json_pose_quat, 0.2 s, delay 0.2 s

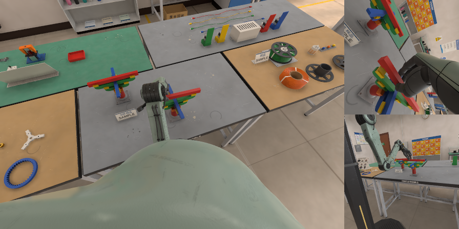R 571 131 223, 23 -38 -90, 86 51 0, 12, tips 20 38 148, 30 70 150, 9 69 150, -13 52 68. Base. Head 10 60. Camera 96 12 869, 49 9 -87, 17 -98 0
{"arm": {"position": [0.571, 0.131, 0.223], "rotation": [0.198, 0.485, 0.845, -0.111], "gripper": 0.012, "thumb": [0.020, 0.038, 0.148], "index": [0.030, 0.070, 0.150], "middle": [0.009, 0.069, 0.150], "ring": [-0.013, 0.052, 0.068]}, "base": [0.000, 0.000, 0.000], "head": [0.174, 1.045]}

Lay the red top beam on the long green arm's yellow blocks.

{"arm": {"position": [0.569, 0.130, 0.218], "rotation": [0.221, 0.473, 0.845, -0.116], "gripper": 0.000, "thumb": [0.022, 0.066, 0.138], "index": [0.028, 0.056, 0.144], "middle": [0.007, 0.054, 0.143], "ring": [-0.013, 0.052, 0.067]}}
